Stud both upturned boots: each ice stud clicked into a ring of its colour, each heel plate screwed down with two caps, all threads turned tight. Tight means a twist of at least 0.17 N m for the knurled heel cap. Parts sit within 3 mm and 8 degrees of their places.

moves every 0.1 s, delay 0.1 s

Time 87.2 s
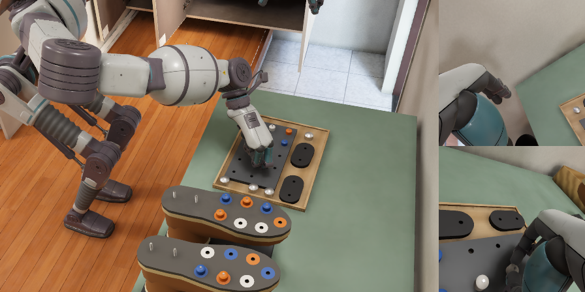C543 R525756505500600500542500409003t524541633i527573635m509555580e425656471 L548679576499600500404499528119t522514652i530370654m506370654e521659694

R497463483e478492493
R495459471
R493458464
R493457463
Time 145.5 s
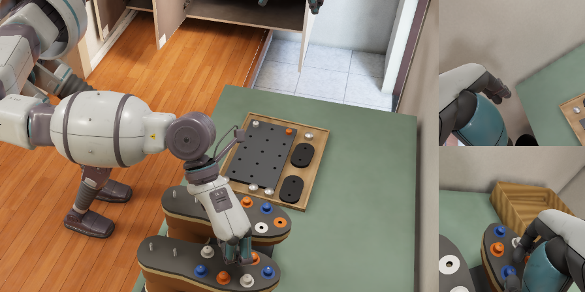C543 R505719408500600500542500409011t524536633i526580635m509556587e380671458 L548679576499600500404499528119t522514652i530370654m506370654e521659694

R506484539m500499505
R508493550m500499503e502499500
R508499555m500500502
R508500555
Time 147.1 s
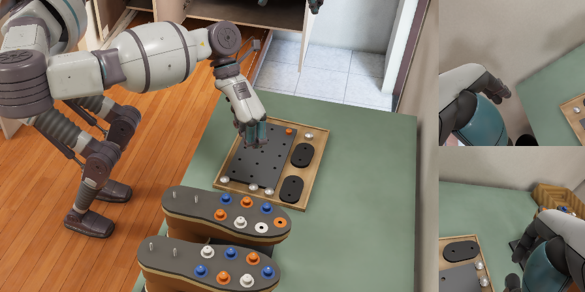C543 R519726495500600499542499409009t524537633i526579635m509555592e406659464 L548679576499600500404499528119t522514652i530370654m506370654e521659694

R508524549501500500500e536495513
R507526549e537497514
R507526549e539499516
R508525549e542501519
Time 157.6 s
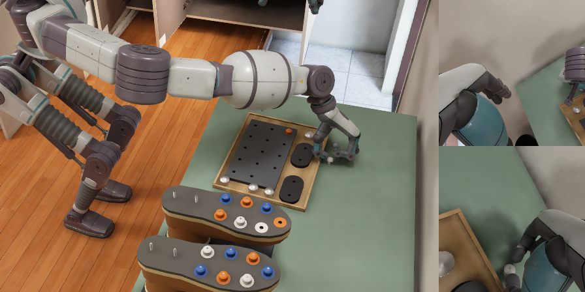C543 R578763510481593468598520498006t524539633i526577635m509555593e459673490 L548679576499600500404499528119t522514652i530370654m506370654e521659694

Rt500502500i501495500
Rt500497500i501495500
Rt500499499i500499499
Rt501502498i500498498m500500497
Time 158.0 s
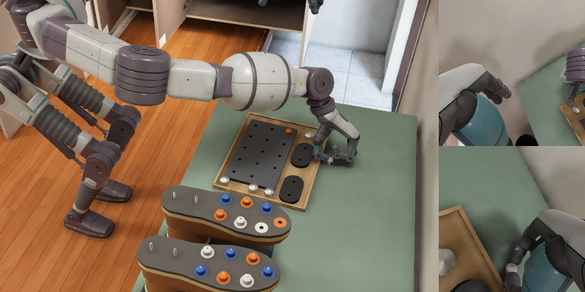C543 R577764510481593468598520498005t524538633i527573635m509555593e459674490 L548679576499600500404499528119t522514652i530370654m506370654e521659694

Rt501505498m500499496
hold
Rt501505499i501496499m500500496
Rm500500496
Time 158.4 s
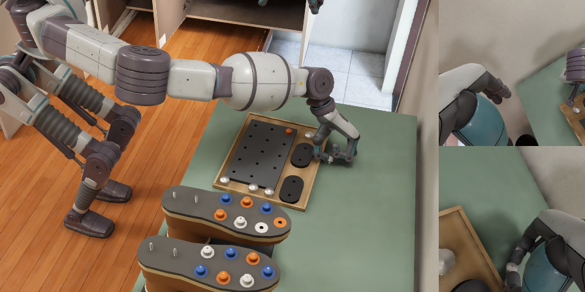C543 R577764509481593468598520498003t525540632i527573634m509554589e459674490 L548679576499600500404499528119t522514652i530370654m506370654e521659694

Rt500505499i501495499m500500496
Rt500506498m500500496
R500497500i500495498m500500496
R500491500t501507498i501494498m500500496
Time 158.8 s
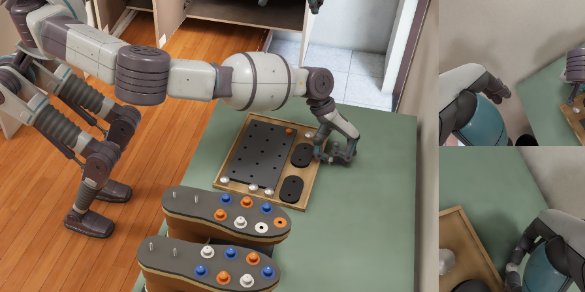C543 R577763509481593468598520498002t524541633i527573635m509554583e459673490 L548679576499600500404499528119t522514652i530370654m506370654e521659694

R499482499m500500496
R498474497t501507497m500501497e493490496
R493472491502504496500e484492487
R488475483504507492500
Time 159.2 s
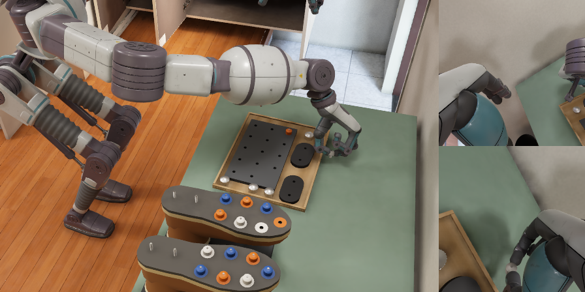C543 R576754508482593469598518496002t524541633i527572635m509555579e455670487 L548679576499600500404499528119t522514652i530370654m506370654e521659694

R482477475505510489500i501494497m500501499
R480475472506511488500t502507497
R480474471507511488500
R480475471508511488500
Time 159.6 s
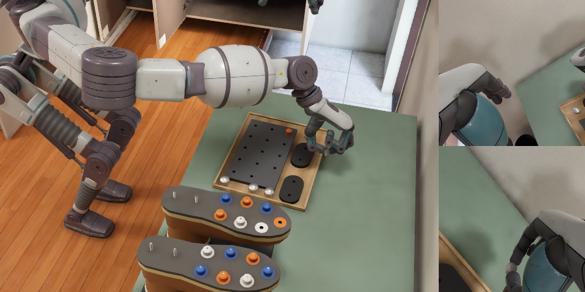C543 R569744497495597478598501482003t524541633i527572635m509556578e439667476 L548679576499600500404499528119t522514652i530370654m506370654e521659694

R480475471508511488500
R479475470508511489500e459505478
R479474470508511490500e459507480
R479476471509511490500
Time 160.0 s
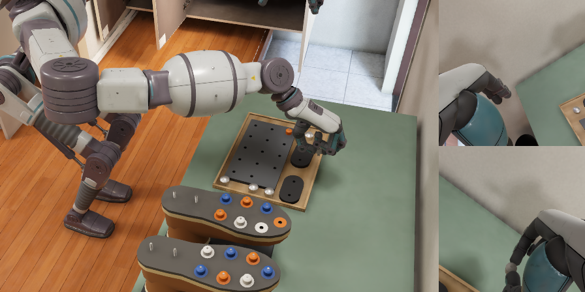C543 R561733485509599489593488465003t524541633i527572635m509556578e421668467 L548679576499600500404499528119t522514652i530370654m506370654e521659694

R480475471509512490500
R480475471510512490500
R480475471510511490500
R480477471510511491500
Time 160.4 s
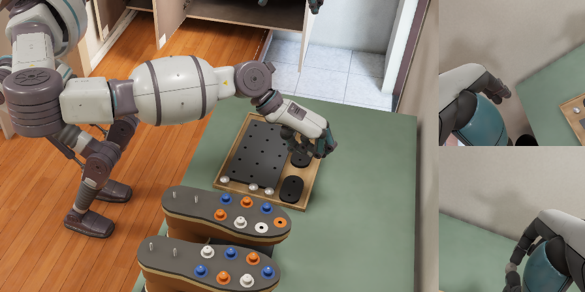C543 R553722474523597501583481448003t524541633i527572635m509556578e405671461 L548679576499600500404499528119t522514652i530370654m506370654e521660694

R481479472511511491500
R481482472511511492500
R480486470510511494500
R479488469509511495500e474511495
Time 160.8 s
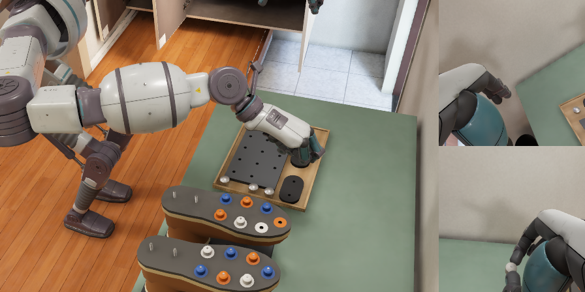C543 R545714462535593510571481432003t524541633i527572635m509556578e391673459 L548679576499600500404499528119t522514652i530370654m506370654e521660694

R477491465508511498500
R474495461507512500500
R473499460505513502500
R473503460505513502500
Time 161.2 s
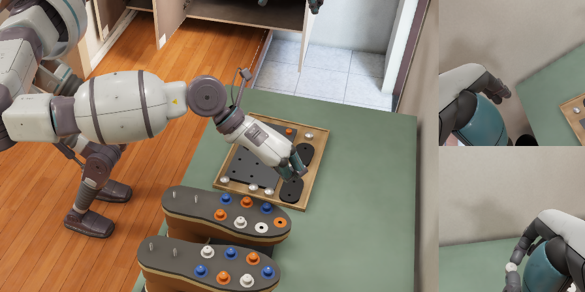C543 R534711447539591513557487419003t524541633i527572635m509556578e382677457 L548679576499600500404499528119t522514652i530370654m506370654e521659694

R474505460505513503500
R474506459505513503500
R475504462505512502500
R476504464505512502500
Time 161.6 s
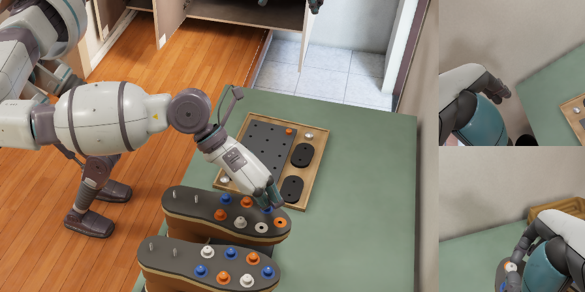C543 R523713430539591514542496409003t524541633i527572635m509556578e375678457 L548679576499600500404499528119t522514652i530370654m506370654e521659694

R482504473503509502500
R488503482502506501500e496506499
R494501492501503501500
R498501497
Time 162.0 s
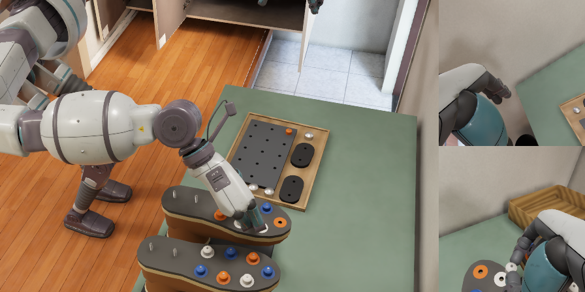C543 R517715421539591514533500405003t524541633i527572635m509556578e373680457 L548679576499600500404499528119t522514652i530370654m506370654e521659694

hold
hold
R503504501
R505509502
